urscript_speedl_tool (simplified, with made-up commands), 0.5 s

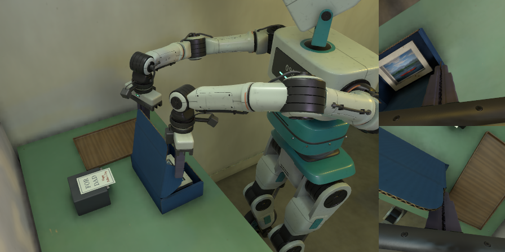R -162 723 890, -7 100 3, -77 -7 63, 2. L -33 723 669, -7 99 -9, 17 -7 -98, 2. Base. Camera 895, 0 63 78, 100 0 0

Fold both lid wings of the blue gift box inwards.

right: speedl(in_tool([-0.016, -0.036, 0.015, 0.08, 0.22, 0.64]), a=5)
right: rq_move(249)
left: speedl(in_tool([0.017, -0.037, 0.014, 0.02, -0.24, -0.66]), a=5)
left: rq_move(249)
set_base([0.000, 0.000, 0.000])
